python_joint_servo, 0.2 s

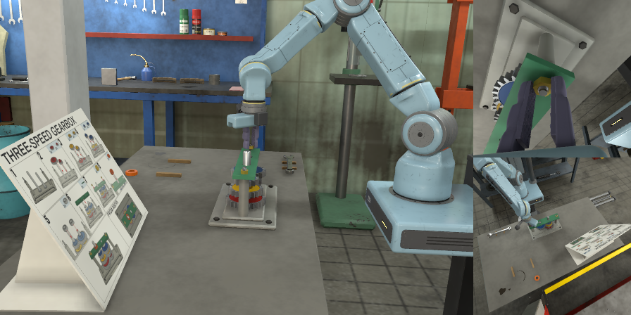R joints 38 34 45 110 -47 57 -121, 522 -47 143, -1 0 -100, -78 -63 1, 17. Torso joints 513. Base. Camera 494 1226 448, 6 -96 -26, -100 -6 2
arm.servo_j([0.670, 0.597, 0.785, 1.927, -0.819, 0.999, -2.105])
arm.gripper.move(0.017)
torso.move(0.513)
base.move(0.000, 0.000, 0.000)

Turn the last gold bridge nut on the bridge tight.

arm.servo_j([0.603, 0.567, 0.694, 1.929, -0.737, 0.964, -1.750])
arm.gripper.move(0.008)
